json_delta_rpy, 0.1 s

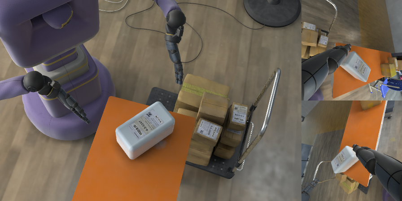R 546 -42 1026, 13 96 -25, 65 -27 -71, 27, tips 51 88 63, 26 131 84, 7 131 84. L 592 260 1016, 29 -93 -22, -58 -36 73, 26, tips 51 -88 64, 26 -130 85, 7 -130 85. Camera 1188 -223 2316, -36 26 -90, 53 85 3

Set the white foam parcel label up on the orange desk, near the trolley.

{"done": true}
